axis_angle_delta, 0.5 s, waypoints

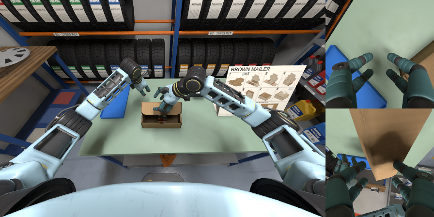R 449 20 1074, 17 57 -80, -98 1 -21, 49, tips 18 -33 131, 19 33 131, -19 33 131, -19 -33 131. L 608 125 1003, 36 -5 -93, -69 -69 -23, 26, tips 19 21 131, 19 -20 131, -19 -21 131, -19 21 131. Base. Head 0 55. Camera 127 0 1490, 57 0 -82, 0 -100 0

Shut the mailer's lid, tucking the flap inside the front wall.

right position: 0.0 0.0 0.0; rotation: 0.27 -0.79 0.56 0.1; gripper: 5.0; thumb: 0.0 0.0 0.0; index: 0.0 0.0 0.0; middle: 0.0 0.0 0.0; ring: 0.0 0.0 0.0
left position: -0.5 -7.8 -2.6; rotation: -0.40 0.29 0.87 38.6; gripper: 2.6; middle: 0.0 -0.1 0.0; ring: 0.0 0.0 0.0
base: 0.0 0.0 0.0
head: 0.4 0.0
